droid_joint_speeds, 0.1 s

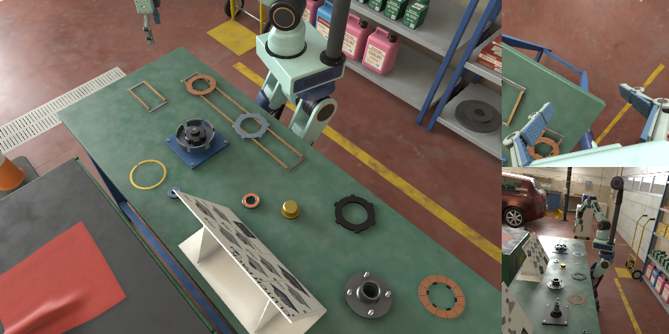R joints 43 47 -10 81 9 53 -28, 405 -440 97, -1 1 -100, -45 -89 0, 138. Torso joints 386. Base. Camera 634 1027 1077, -24 -54 -80, -90 43 -3

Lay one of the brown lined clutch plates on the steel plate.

[-0.01, 0.00, 0.00, 0.00, 0.00, 0.00, 0.01, 0.00, 0.000, -0.025, 0.075, 0.00]
